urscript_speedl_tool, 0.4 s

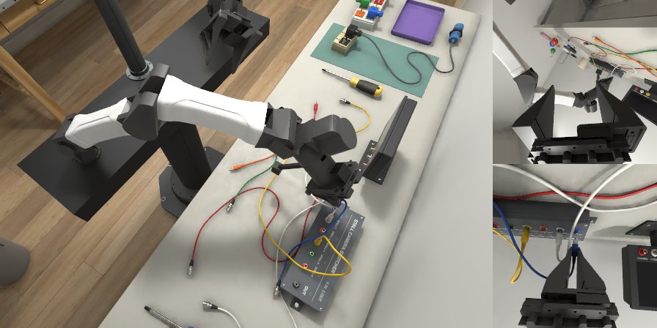R 177 631 231, 62 65 -44, 58 0 82, 10. L -88 529 570, -2 31 -95, 78 60 18, 75. Camera 1511, -4 88 47, 100 4 0

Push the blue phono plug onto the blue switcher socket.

speedl(in_tool([0.019, 0.001, 0.013, 0.00, 0.03, -0.01]), a=5) # right
rq_move(255) # right
speedl(in_tool([0.000, 0.000, 0.000, 0.00, 0.00, 0.00]), a=5) # left
rq_move(0) # left
